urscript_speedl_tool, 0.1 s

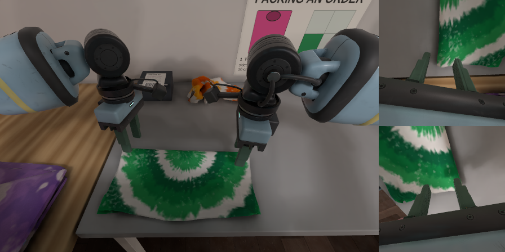R 117 309 252, -2 100 0, 19 0 98, 43. L -144 311 293, 1 100 -8, -20 -7 -98, 43. Base. Head 0 42. Camera 364, 0 67 74, 100 0 0

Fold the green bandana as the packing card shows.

speedl(in_tool([0.028, -0.093, -0.049, -0.18, 0.06, 0.64]), a=5) # right
rq_move(154) # right
speedl(in_tool([0.050, -0.022, -0.051, -0.10, 0.01, 0.64]), a=5) # left
rq_move(155) # left
set_base([0.000, 0.000, 0.00])
set_head([0.00, 0.00])
